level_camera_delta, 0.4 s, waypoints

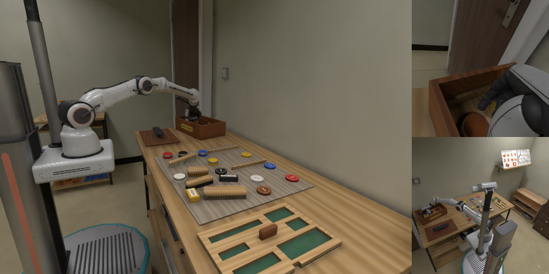R -140 387 1622, -27 96 7, 24 0 97, 38, tips 21 26 177, 21 107 178, 9 62 102, -14 57 91, -31 56 81. Base. Camera 440, 0 29 96, 100 -1 0

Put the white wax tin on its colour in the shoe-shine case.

R502420478499499499501t500500500i500500500m500500503r500500503l501499504
